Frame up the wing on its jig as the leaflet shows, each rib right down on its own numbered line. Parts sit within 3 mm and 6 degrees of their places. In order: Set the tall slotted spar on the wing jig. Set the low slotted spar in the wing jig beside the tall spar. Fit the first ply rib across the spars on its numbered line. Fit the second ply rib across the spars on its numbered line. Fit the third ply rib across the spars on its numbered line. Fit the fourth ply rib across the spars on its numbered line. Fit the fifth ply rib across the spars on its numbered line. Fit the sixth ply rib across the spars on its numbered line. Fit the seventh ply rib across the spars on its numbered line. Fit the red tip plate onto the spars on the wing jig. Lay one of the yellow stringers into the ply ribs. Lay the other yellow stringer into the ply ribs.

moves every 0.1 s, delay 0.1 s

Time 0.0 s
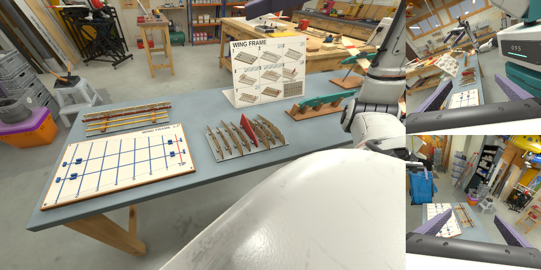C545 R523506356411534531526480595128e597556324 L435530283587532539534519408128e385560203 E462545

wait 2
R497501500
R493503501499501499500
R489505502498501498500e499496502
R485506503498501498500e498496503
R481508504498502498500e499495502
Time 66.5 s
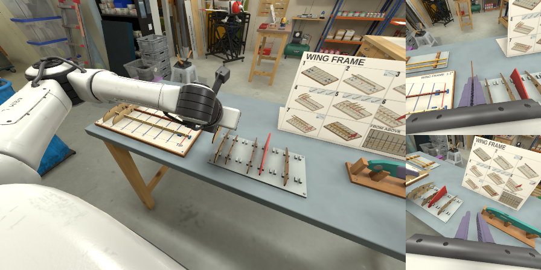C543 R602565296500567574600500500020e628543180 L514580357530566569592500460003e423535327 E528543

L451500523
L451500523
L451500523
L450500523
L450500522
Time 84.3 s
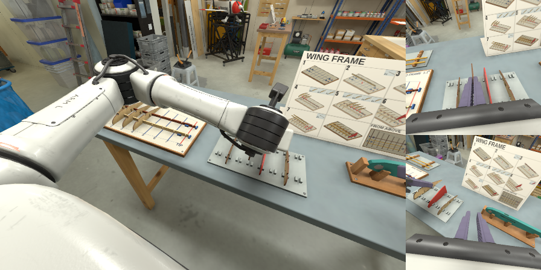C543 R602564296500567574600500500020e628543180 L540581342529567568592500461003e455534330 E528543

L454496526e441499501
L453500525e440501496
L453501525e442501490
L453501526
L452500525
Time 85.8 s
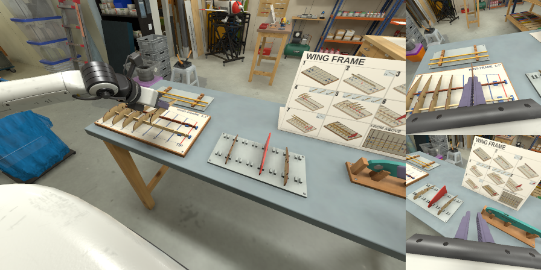C543 R602565296500567574600500500020e628543180 L459580379529567568592500461003e378537293 E528543

L478522509
L489526504
L497524501
L500514500
hold
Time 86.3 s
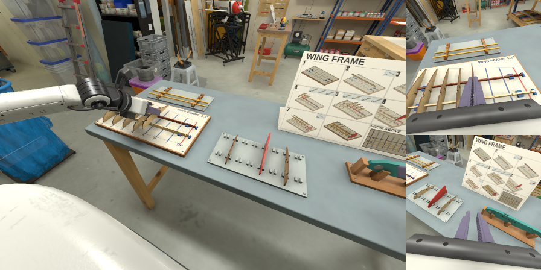C543 R602564296501567574600500500020e628543180 L451590382529567568592500461003e375537287 E528543

hold
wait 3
L500501500
L500504501
L500506501
L500507500
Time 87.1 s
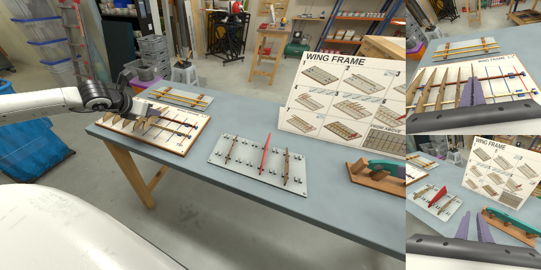C543 R602564296501567574600500500020e628543180 L451592382529567568592500461003e375537287 E528543

L499508499
L499508500
L500507500
L500507500
L500504500
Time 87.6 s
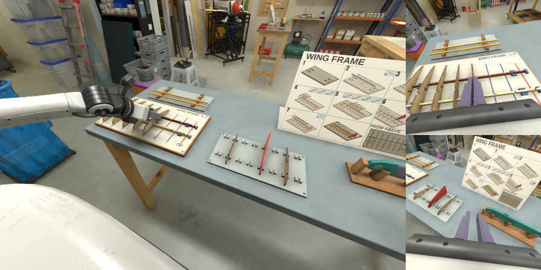C543 R602564296501567574600500500020e628543180 L451596382529567568592500461003e376538288 E528543

hold
hold
L500501500499500500515
hold
hold
hold
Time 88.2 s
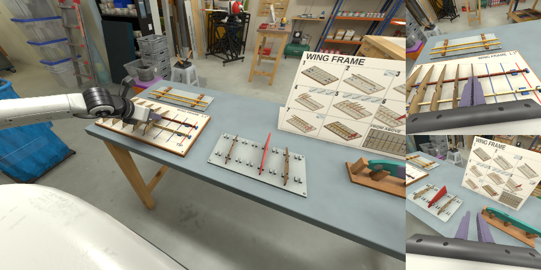C543 R602564296501567574600500500020e628543180 L451597383529567568592500461003e376538288 E528543

hold
hold
L500493500
L500482500
L503470498
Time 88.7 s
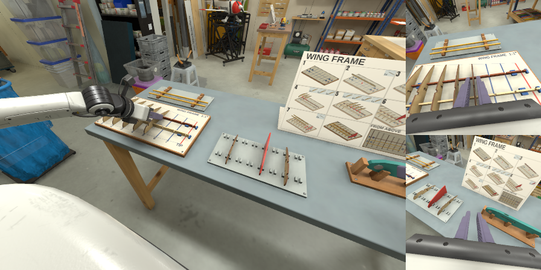C543 R602564296501567574600500500020e628543180 L451595382529568568592500461018e376537288 E528543

L509462496
L521467492
L536483486
L546496482
L548500481e522498531
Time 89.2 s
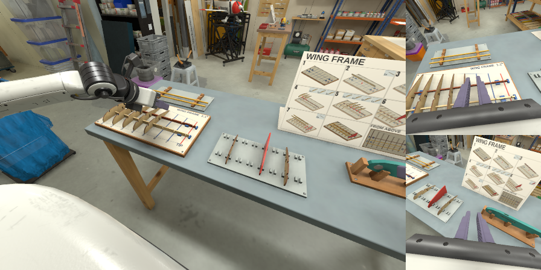C543 R602564296501567574600499500020e628543180 L463581378529568568592500461018e378537292 E528543

Re500497500 L548500480e526495533
L548501479e531494534
L548500479
L547500479
L547500478500501500500
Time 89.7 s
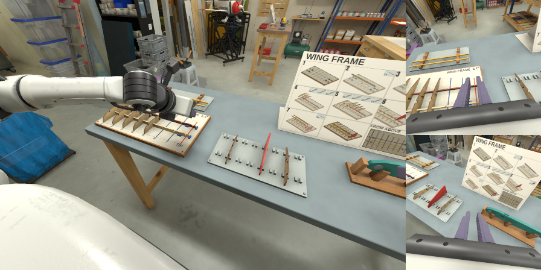C543 R602565296501567574600499500020e628543180 L490581367529567568592500461018e393535311 E528543

L547501478
L547500478
L547500477e554495521
L546500477
L546500477
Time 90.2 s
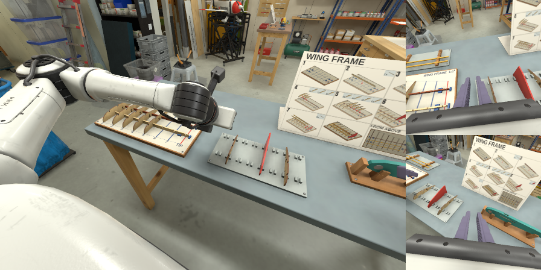C543 R602565296501567574600499500020e628543180 L516581355529568568592500461018e421534327 E528543

L546500476
L546500477e556497502
L546500477
L546500476
L546500476
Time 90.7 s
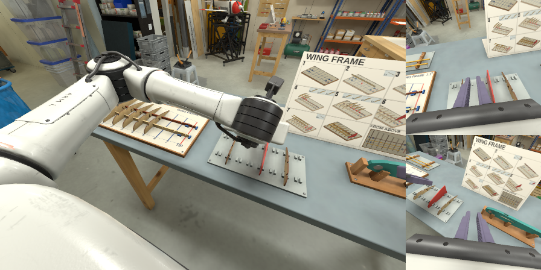C543 R602565296501567574600499500020e628543180 L542581342529568568592500461018e452533330 E528543

L547500476
L544502478
L539506480
L528513485e526503487
L514519493e513505493
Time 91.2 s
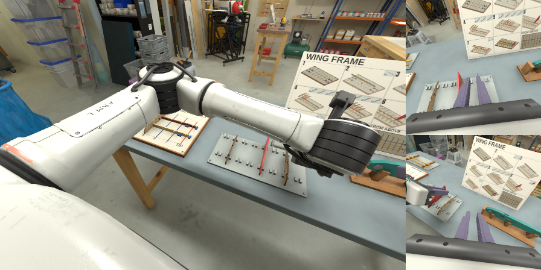C543 R602565296501567574600499500020e628543180 L564582332528568568592500461018e479535323 E528543

L504516499e503508499
L500508500499501500500
hold
hold
hold
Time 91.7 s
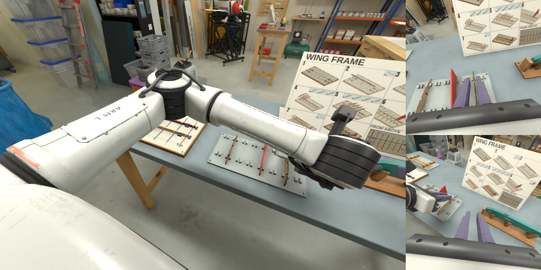C543 R602565296501567574600500500020e628543180 L568589330529568567592500460018e483537321 E528543

L500511500
L501521500
L501524500
L500521500
L500512500
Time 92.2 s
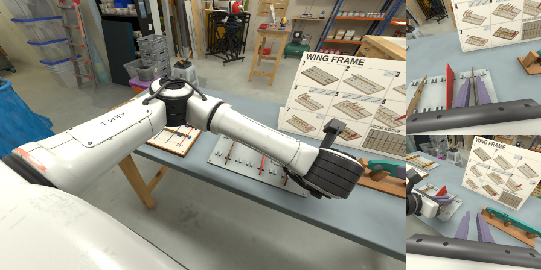C543 R602565296501567574600500500020e628543180 L568597330529568567592500460018e483541321 E528543

hold
hold
L500500500500499500482
hold
hold
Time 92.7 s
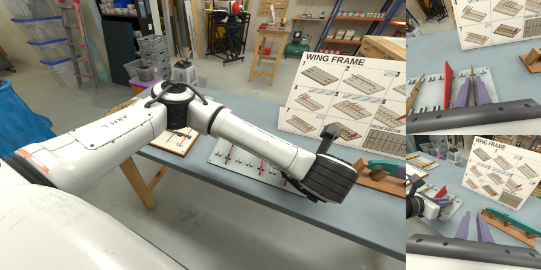C543 R602565296501567574600500500020e628543180 L568599330529568567592500461018e483543320 E528543

hold
hold
hold
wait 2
L500487500
L499472501
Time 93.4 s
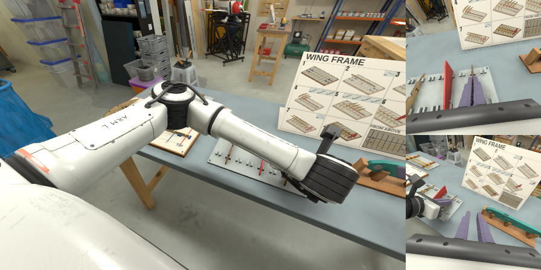C543 R602565296501567574600500500020e628543180 L568599330528568567592500461003e484543320 E528543

L496461502
L491457505
L475470512
L459487520
L452497525
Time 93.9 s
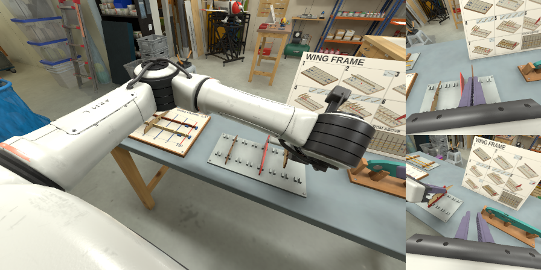C543 R602565296500567574600500500020e627543180 L562581333529568567592500461003e477534324 E528543

L451500525500500500500e447496515
L452501524
L452500524
L451501525
L451501525
